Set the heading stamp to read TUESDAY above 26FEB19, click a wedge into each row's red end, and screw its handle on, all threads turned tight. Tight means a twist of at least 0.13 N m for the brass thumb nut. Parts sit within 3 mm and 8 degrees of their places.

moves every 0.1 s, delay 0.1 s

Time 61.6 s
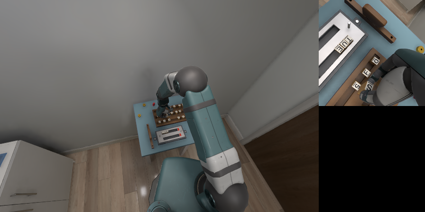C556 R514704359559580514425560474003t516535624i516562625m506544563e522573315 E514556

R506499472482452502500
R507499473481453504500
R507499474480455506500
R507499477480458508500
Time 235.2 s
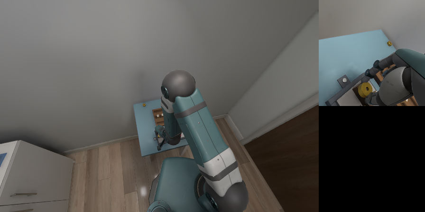C556 R500713327502600502448499585002t503535624i527560626m507544570e513573311 E514556

Rt513510496i492490495
Rt514511496
Rt513513496i495487496
Ri497487496
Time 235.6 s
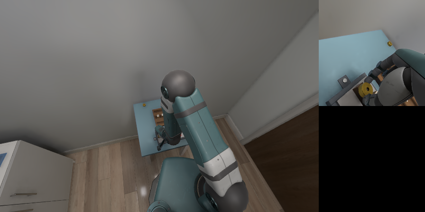C556 R500713327502600502448499585007t508531624i520563626m507544570e513573311 E514556

Rt507499500i496501500
Rt506497500i498503500
Rt505495500i498505500
Rt500497500i501504500
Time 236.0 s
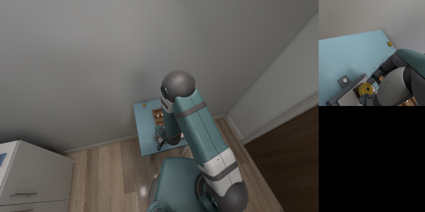C556 R500713327502600502448499585012t514528624i515566626m507544570e513573311 E514556

Rt492499500i508501500
Rt485503500i513497500
Rt484507500i515493500
Rt490509499i509492499
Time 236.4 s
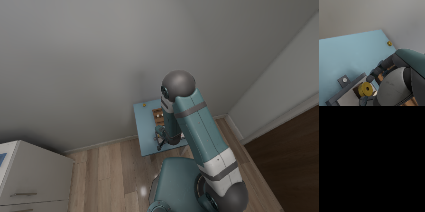C556 R500713327502600502448499585015t509526624i522569626m507544570e513573311 E514556

Rt500511499i502490498
Rt508513499i494487497
Rt511514498i493486496
Rt512508499i494490497
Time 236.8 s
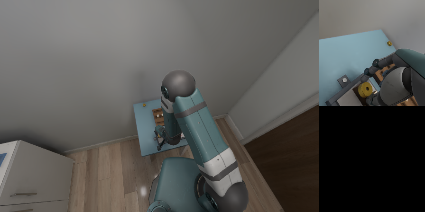C556 R500713327502600502448499585000t501536624i530559625m507544570e513573311 E514556

Ri494490497
Rt512508498i494491496
Rt512509497i493490496
Rt514509496i493490495
Rt515510496i493490495
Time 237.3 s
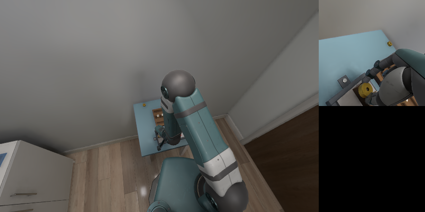C556 R500713327502600502448499585003t503535624i526560626m507544570e513573311 E514556

Ri494489496
Rt515513496
hold
Rt510498500i497503500
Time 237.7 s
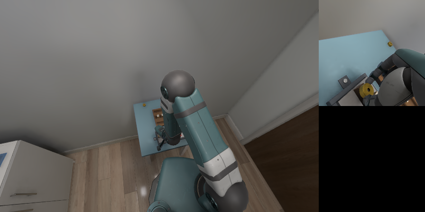C556 R500713327502600502448499585008t507531623i518564626m507544570e513573311 E514556

Rt509495501i497505500
Rt507495501i499505500
Rt497497500i505503500
Rt488501500i511499500
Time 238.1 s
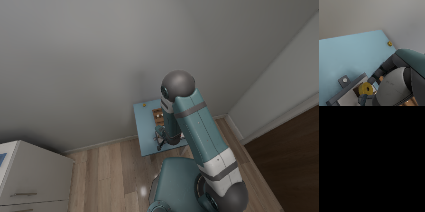C556 R500713327502600502448499585014t516527624i515568626m507544570e513573311 E514556

Rt484506500i515494500
Rt487508500i512492500
Rt496510499i505491499
Rt505512499i496488498
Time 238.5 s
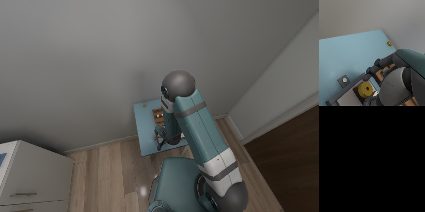C556 R500713327502600502448499585009t501530624i530565626m507544570e513573311 E514556

Rt511514498i493486496
Rt512508499i494490497
hold
Ri494491497
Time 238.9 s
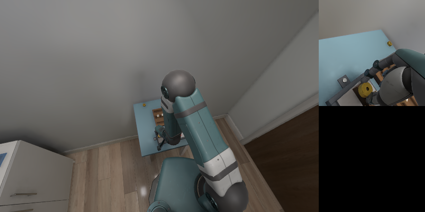C556 R500713327502600502448499585000t502536624i528559626m507544570e513573311 E514556

Rt512508498i494491496
Rt513509498
Ri494490495
Rt514510497
Ri495489496
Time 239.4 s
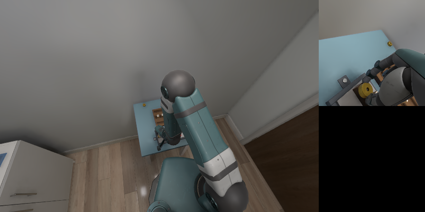C556 R500713327502600502448499585003t503534623i525561626m507544570e513573311 E514556

Ri496489496
Rt506497500i498502500
Rt503495500i500505500
Rt502495500i502506500
